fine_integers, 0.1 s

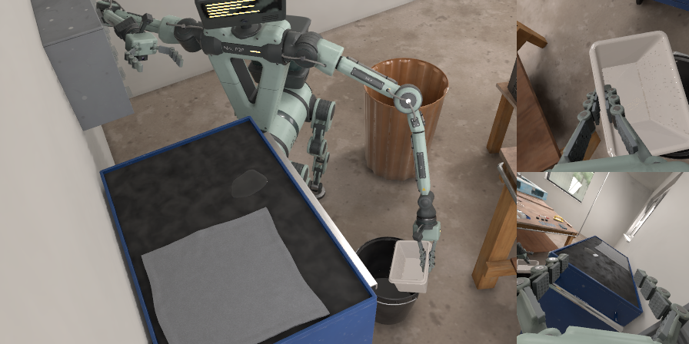R 407 -117 1124, 57 82 -7, 79 -52 33, 116. L 366 707 396, 47 20 -86, 3 -98 -21, 7. Camera 1424 666 1947, -61 -32 -72, -36 93 -11
40746,-11736,112365,-16230,-12316,-18062,11600,36618,70725,39572,-28424,307,-7087,738

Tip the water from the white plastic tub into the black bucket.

40775,-11741,112350,-16227,-12313,-18056,11600,40182,70142,40772,-29610,128,-7374,0
